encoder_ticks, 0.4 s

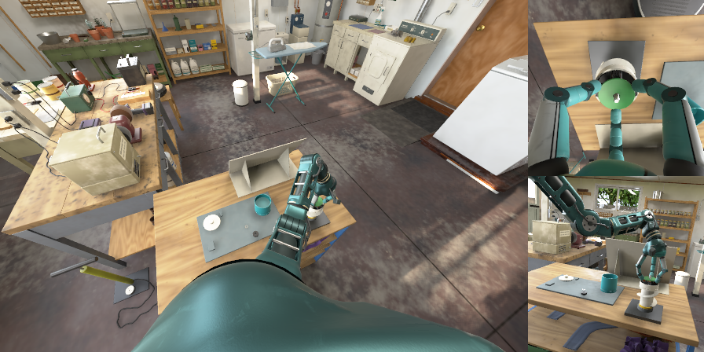R joints 37 38 67 -40 -94 -110, 447 -365 1013, -2 -1 -100, 41 91 -1, 53, tips 0 -34 152, 31 18 152, -30 17 152. Torso joints 824. Base. Camera 103 -20 1713, 60 -16 -78, -26 -97 0
2466,2480,2807,1594,982,799,53,0,-34,152,31,18,152,-30,17,152,824,0,0,2048

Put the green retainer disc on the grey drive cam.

2466,2481,2805,1593,983,800,58,0,-37,153,34,19,153,-32,19,152,824,0,0,2048
